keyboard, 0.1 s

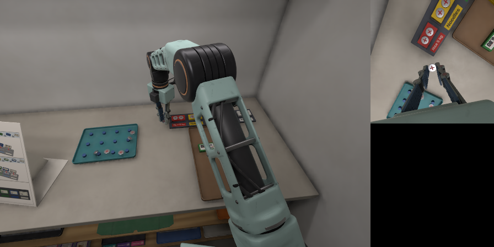R -98 556 594, -1 100 1, 81 1 -59, 23. Base. Camera 638, 0 70 71, 100 0 0

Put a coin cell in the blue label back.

> d22 f1 w7 e4 x6
